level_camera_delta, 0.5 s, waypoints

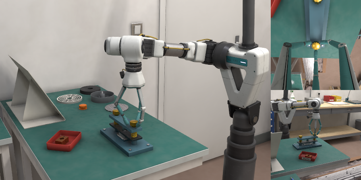R -8 496 1183, 0 100 -1, 100 0 4, 39, tips 0 -26 199, 23 13 200, -23 13 200. Camera 607, 0 30 95, 100 1 0

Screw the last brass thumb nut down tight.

R500500500500359501499t500500500i500500500m500500500
